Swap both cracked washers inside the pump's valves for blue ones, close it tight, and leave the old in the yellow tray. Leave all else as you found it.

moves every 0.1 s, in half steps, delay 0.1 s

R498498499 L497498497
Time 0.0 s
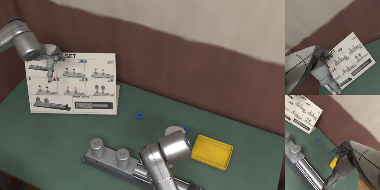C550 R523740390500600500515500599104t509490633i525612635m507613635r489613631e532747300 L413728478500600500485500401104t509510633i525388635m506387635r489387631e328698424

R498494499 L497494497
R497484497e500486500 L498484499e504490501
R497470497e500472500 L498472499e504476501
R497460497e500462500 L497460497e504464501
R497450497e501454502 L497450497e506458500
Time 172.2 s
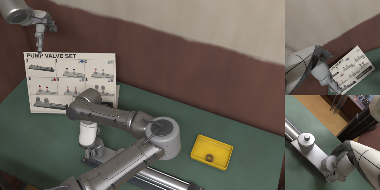C550 R452781421511596527465529411060t512513634i526589635m507589635r489543570e515704378 L413689478500600500485500401104t509510633i525388635m506387635r489387631e329659424

R496498501500608500500
R496498501501608502500e523492464
R497498503501610502500
R497498503502608501500
R499498502502608501500
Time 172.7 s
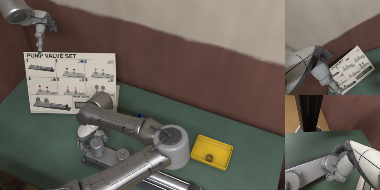C550 R452781421530595504406530485058t512513634i526588635m507588635r489543571e521702369 L413689478500600500485500401104t509510633i525388635m506387635r489387631e329660424

R499498502502608501500
R501500502502608501500
R500500500500610500500
R500500500500610500500
R502498501502608499500
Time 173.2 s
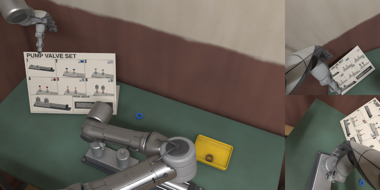C550 R452781421518595476440530574058t512513634i526588635m507588635r489543571e525704360 L413689478500600500485500401104t509510633i525388635m506387635r489387631e329660424

R504498499502608499500e497526505
R503500497501608498500
R501500498501608498500
R501500498501610498500e483526534
R503498497499610498500
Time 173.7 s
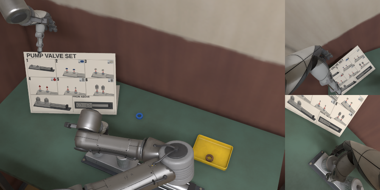C550 R452781421488595472533530589058t512513634i526588635m507588635r489543571e524711362 L413689478500600500485500401104t509510633i525388635m506387635r489387631e328659424

R501498496499608498500
R500498494499608496500e474518545
R500498494499608496500
R500498494499582496500
R499498496497540497500
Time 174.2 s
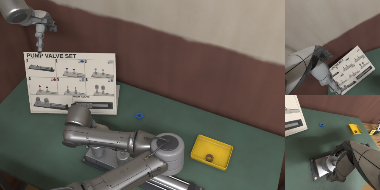C550 R452781421470595495593530519058t512513634i526588635m507588635r489543571e518717372 L413689478500600500485500401104t509510633i525388635m506387635r489387631e329660424

hold
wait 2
Rt501503500i500496500m500496500
Rt501505500i500495500m500495500
Ri500495500m500495500
Rt501504501i500501500m500501500
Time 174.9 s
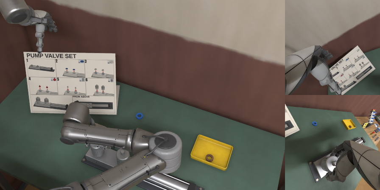C550 R453781421471596497595529509054t513515634i526586636m507586636r489543571e517718374 L413689478500600500485500401104t509510633i525388635m506387635r489387631e329660424

Rt501515498i499492499m500492498r500500499
Rt503532492i498484497m499484495r500500497
Rt504544485i498475494m499476492
Rt504542486i498476495r500500497
R498496499501488502500t504543485i497475494m500475492r500500497
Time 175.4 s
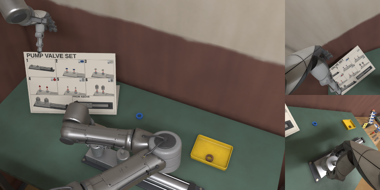C550 R452781421472596497595529509048t514520634i526584635m506585635r489543568e517718374 L413689478500600500485500401104t509510633i525388635m506387635r489387631e329660424

R498496501501466502500t504542485r500500497
R498498501501438502500t504542485r500500497
R497498503501410502500t504542485r500501497
R495498504499394502500t504543485r500501497e528476460
R494498502499390504500t504542485r500501497
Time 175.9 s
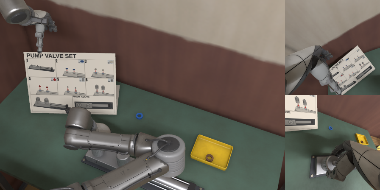C550 R452781421478596482576528558048t514520634i526584635m506585635r489544563e519716370 L413689478500600500485500401104t509510633i525388635m506387635r489387631e329660424

R494496502499390504500t504543485i497476495r500501498
R494498500499390502500t504543485m500476493
R494498500499390502500t504543485r500502499
R494498500497390503500t504543485e509468483
R493498498497390503500t503543485
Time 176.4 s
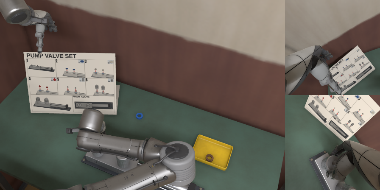C550 R452781421505596472487529595048t513520634i526584635m507584635r489546561e525710360 L413689478500600500485500401104t509510633i525388635m506387635r489387631e329660424

R493498498497390503500t503544485
R495498497496392501500t503543485
R494498495498392499500t503544485
R494498495498392499500t503543485
R496498495498390499500t503544485
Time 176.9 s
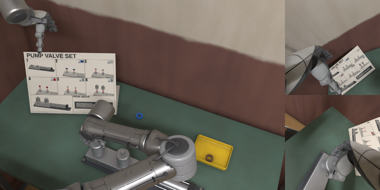C550 R452781421527596491411528537048t513519634i526583635m507584635r489547560e525703361 L413689478500600500485500401104t509510633i525388635m506387635r489387631e328659424

R496498495497390497500t503543485
R496498495497390497500t503543485
R499498496497390497500t503543485e468502553
R499498496499390496500t503543485
R499498496501390496500t503543485
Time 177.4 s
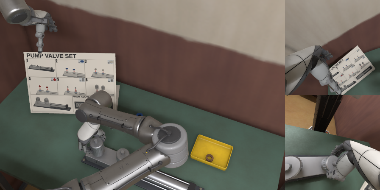C550 R452780420521596518424528441048t514520634i526584635m507584635r489547560e520702370 L413689478500600500485500401104t509510633i525388635m506387635r489387631e329660424

R499498496501390496500t503543485
R499498496503390495500t503543485e473502537
R499498498503390495500t503543485
R499498498503390497500t503543485
R500498500503390497500t503543485e488498516
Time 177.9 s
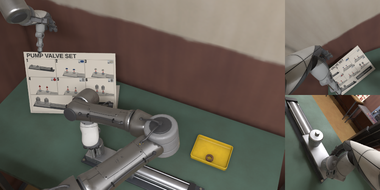C550 R453780421495596528513528405048t514520634i526584635m507584635r489547560e514703379 L413689478500600500485500401104t509510633i525388635m506387635r489387631e328659424

R500498500504390499500t503543485
R500498500504390499500t503543485
R500498500504416501500t503543485
R498498499504460501500t502543484
Rt502543485
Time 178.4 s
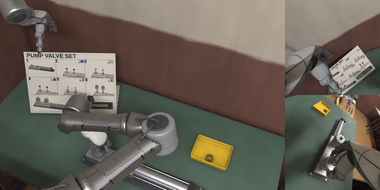C550 R453780421475596513583528452048t514520634i526584635m507584635r489547560e513702381 L413689478500600500485500401104t509510633i525388635m506387635r489387631e328659424

Rt502543485
Rt502543485
Rt500523495i498487498m500487497
Rt500500499i500499500m500499500
R497498497501504504500t500499500i500501500m500501500
R497498497501506504500
R497498497501518502500t500501500i500501500m500501500
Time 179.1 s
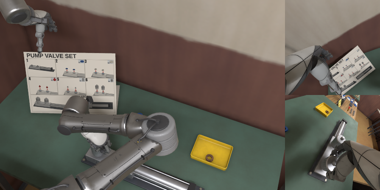C550 R453780421475596514583528452052t513517633i527585635m507586635r489547560e513702381 L413689478500600500485500401104t509510633i525388635m506387635r489387631e328659424

R497498497502538499500t500501500m500501500
R495498497502564499500t499497500i500504500m500505500
R494498495500588500500t499494500i499505500r500498505e495500506
R494498495501604502500i499503500m500503500r500497507 Le507510502
R493498496501608502500t500498500i499500500m500499500r500497507e506500492
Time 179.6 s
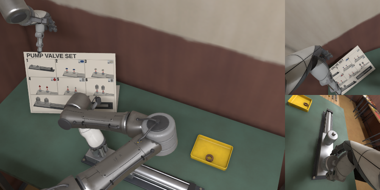C550 R452780421485596525552529419059t513514634i527589635m507590635r489546561e513703381 L413689478500600500485500401104t509510633i525388635m506387635r489387631e328659424

R493498498498608501500t500501500i500498500r500499506
R494494500498610501500i500498500m500498500
R494498500501608502500m500498500r500500503
R494498502501608502500e521496471
R494498502501608502500
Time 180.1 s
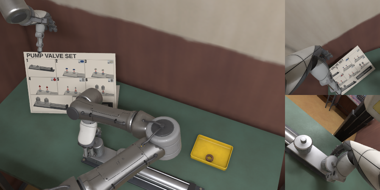C550 R452780421514596526456530415059t512513634i526589635m507589636r489543571e516703376 L413689478500600500485500401104t509510633i525388635m506387635r489387631e329660424

R496498501500608500500
R497498503501608502500
R497498505502610501500e522498462
R499498504502610501500
R499498502502608501500
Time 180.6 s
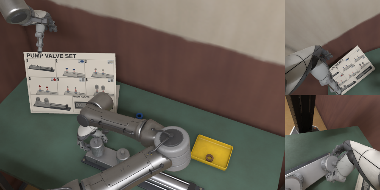C550 R452780421530595501405530495059t512513634i526588635m507588636r489543571e522702367 L413689478500600500485500401104t509510633i525388635m506387635r489387631e329660424

R500498500502606499500
R501498502502608499500
R501500502502610499500
R502500501502608499500e501522498
R504498499502608499500
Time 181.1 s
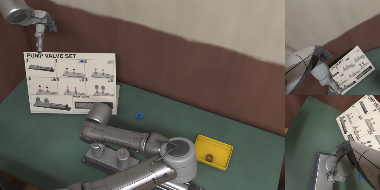C550 R452780421516595474448530580059t512513634i526588635m507588636r489543571e525705360 L413689478500600500485500401104t509510633i525388635m506387635r489387631e328660424

R501498498502608499500
R501498498501608498500
R503498497501608498500e480522537
R503498497501608498500
R501498496499608498500
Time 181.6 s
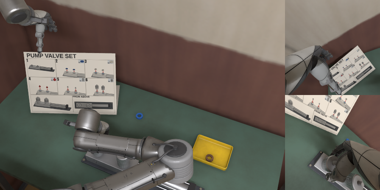C550 R452780421486595474543530585059t512513634i526588635m507588636r489543571e523711364 L413689478500600500485500401104t509510633i525388635m506387635r489387631e329660424

R501498496499608498500
R500498494497608497500e470516546
R500498494497584497500
R499498496499538496500
R497498497
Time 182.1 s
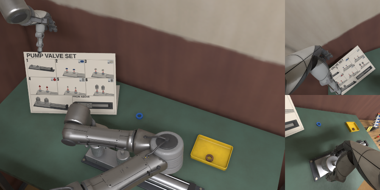C550 R453780421470595496594530513059t512513634i526588635m507588636r489543571e518716373 L413689478500600500485500401104t509510633i525388635m506387635r489387631e329660424

R498498499499500498500
hold
Rt501503500i500496500m500496500
Rt501505500i500495500m500495500
Ri500495500m500499500
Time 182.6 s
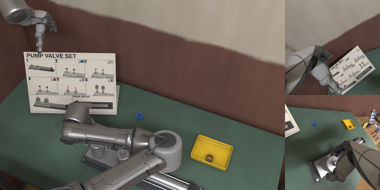C550 R452780421471596497595529510056t513514634i526586635m507587636r489543571e517717374 L413689478500600500485500401104t509510633i525388635m506387635r489387631e329660424

Rt501504501i499500500
Rt500507500i499496500m500495499
Rt502524495i499487498m500486496r500500497
Rt504539488i498478496m500478494
Rt504542485i498476494m499476492r500500497
R498496499500488500500t504543485i497475494m499475492r500500497
R498496499501466502500t504543485r500500497
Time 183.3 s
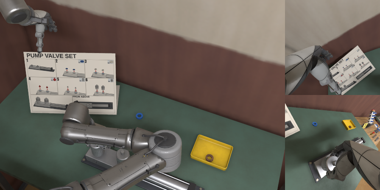C550 R452780421472596497595529510048t514520634i526584635m507585635r489543568e517717374 L413689478500600500485500401104t509510633i525388635m506387635r489387631e329660424

R498496501499438502500t504543485r500500497
R496496501499410502500t504543485r500501497
R496494501501394502500t504543485r500501497e524480462
R494494502501390504500t504543485r500501497
R494494502499390504500t504543485
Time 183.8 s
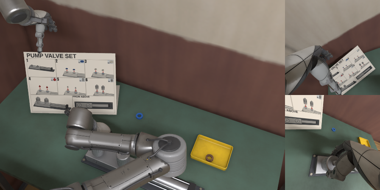C550 R452780421480596480570528566048t514520634i525583635m506585635r489544564e521714368 L413689478500600500485500401104t509510633i525388635m506387635r489387631e329660424

R494494500499390502500t504543485m500476493r500501498
R494494500499388502500t504543485e515468473
R494492500499388502500t503543485r500501499
R493492498499390502500t503543484r500501499
R493492498499390502500t503543484
